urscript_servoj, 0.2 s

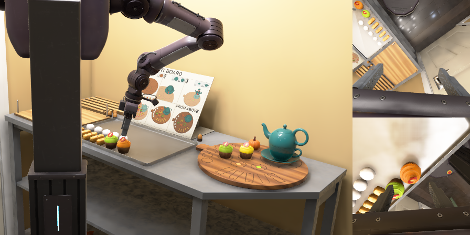R joints 32 68 -75 114 -49 -22 32, 301 -218 97, 1 24 -97, -100 6 0, 70. L joints 150 19 -138 83 -81 56 135, 512 189 592, 0 0 -100, 0 100 0, 110. Torso joints 909. Base. Camera -1384 -116 665, 94 -17 -29, -16 -99 5
servoj([0.5514, 1.1850, -1.3148, 1.9926, -0.8534, -0.3860, 0.5671]) # right
rq_move(93) # right
servoj([2.6136, 0.3250, -2.4003, 1.4527, -1.4085, 0.9857, 2.3499]) # left
rq_move(0) # left
set_torso([0.909])
set_base([0.000, 0.000, 0.0000])

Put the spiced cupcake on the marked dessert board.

servoj([0.5362, 1.1620, -1.3241, 1.9534, -0.8251, -0.3874, 0.5379]) # right
servoj([2.6117, 0.3228, -2.4021, 1.4488, -1.4083, 0.9872, 2.3477]) # left
set_base([0.000, 0.000, 0.0001])
